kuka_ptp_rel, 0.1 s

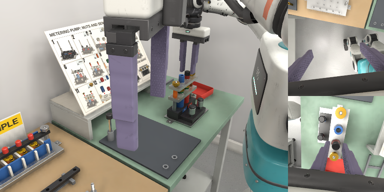R joints 126 69 -103 119 -68 102 -20, 354 -308 184, -1 0 -100, 94 -33 -1, 33. L joints 162 55 -121 97 -47 115 -139, 330 319 366, 0 0 -100, 0 -100 0, 128. Torso joints 329. Base. Camera 240 609 549, 27 -84 -47, -95 -31 0

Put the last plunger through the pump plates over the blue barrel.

R: PTP_REL {A1 -0.14, A2 -2.68, A3 0.57, A4 -1.73, A5 0.86, A6 -0.19, A7 0.91}
